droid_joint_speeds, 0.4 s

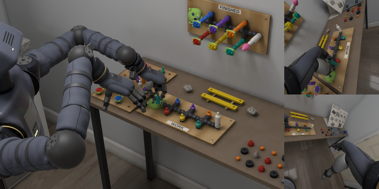R joints 125 36 -81 117 92 -97 81, 433 -88 324, 0 0 -100, 100 0 0, 96, tips 15 -12 123, 21 106 124, 4 106 125, -13 107 122, -28 104 102. L joints 83 59 -79 115 58 -76 58, 553 241 105, 0 0 -100, -100 0 0, 2, tips 15 -35 124, 15 -61 125, 6 -44 66, -10 -40 58, -21 -40 53. Torso joints 585. Base. Camera 485 -1261 1205, 1 81 -58, 100 -5 -7

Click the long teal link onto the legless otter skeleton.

[0.00, 0.00, 0.00, -0.01, 0.00, 0.00, 0.00, 0.00, 0.000, 0.000, 0.000, 0.000, 0.000, 0.000, 0.000, 0.000, 0.000, 0.000, 0.000, 0.000, 0.000, 0.000, 0.000, 0.10, -0.65, -0.11, -0.76, -0.03, 0.08, -0.08, 1.00, 0.000, 0.000, 0.000, 0.000, 0.000, 0.000, 0.000, -0.002, -0.006, 0.000, -0.002, -0.003, -0.001, -0.001, -0.003, -0.002, 0.000, 0.000, 0.000]
